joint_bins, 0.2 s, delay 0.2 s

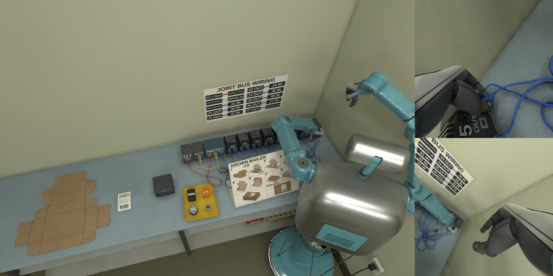R joints 154 -12 -86 49 109 -97 41, 373 108 609, 6 -15 -99, 92 39 0, 14, tips 15 26 124, 15 67 126, 7 43 74. L joints 96 33 -124 82 82 -19 -1, 584 161 61, 18 13 -98, -57 82 0, 3, tips 15 -34 124, 16 -59 125, 7 -44 63. Torso joints 354. Base. Camera -715 355 1492, 57 27 -78, 38 -93 -5

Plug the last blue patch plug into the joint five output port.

128 128 128 128 128 128 128 39 128 128 128 128 128 128 128 128 128 124 134 129 127 129 134 122 0 128 128 128 128 128 128 128 128 128 128 128 128 128
